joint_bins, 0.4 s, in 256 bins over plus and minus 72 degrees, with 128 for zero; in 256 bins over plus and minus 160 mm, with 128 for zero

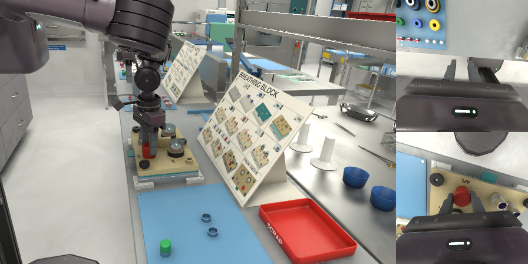R joints 82 27 -105 106 -74 -12 149, 391 -72 929, 0 0 -100, -34 94 0, 39. L joints 120 85 -127 118 -82 -1 -58, 368 388 1021, 0 0 -100, 0 -100 0, 27. Torso joints 834. Base. Camera 297 -837 1321, 27 87 -40, 96 -28 6

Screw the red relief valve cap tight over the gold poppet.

128 128 128 128 128 128 133 125 128 128 128 128 128 128 128 62 128 128 128 128
